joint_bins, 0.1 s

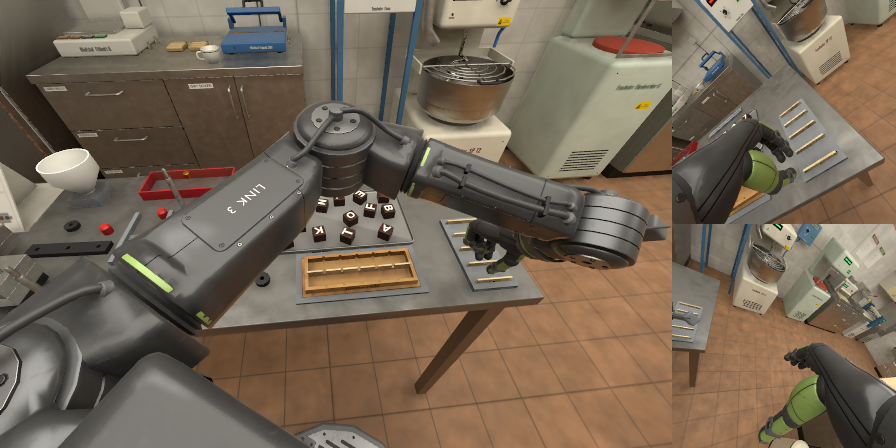R joints 143 78 -97 102 95 -98 24, 391 -413 348, 0 0 -100, 100 0 0, 96, tips 15 -12 123, 21 106 124, 4 106 125, -13 107 122, -28 104 102. L joints 96 -5 -98 83 65 -101 118, 484 -80 77, 0 0 -100, -85 -53 0, 14, tips 15 -32 125, 24 -62 126, 7 -61 126, -10 -40 66, -21 -39 59. Torso joints 400. Base. Head 27 47. Camera 94 32 490, 61 31 -73, 45 -89 0

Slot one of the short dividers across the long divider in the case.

128 128 128 129 128 128 128 255 128 128 128 128 128 128 128 128 128 128 128 128 128 128 128 123 122 128 118 124 130 125 37 128 128 128 128 128 128 128 128 128 128 128 128 128 128 128 129 128 128 128 128 128
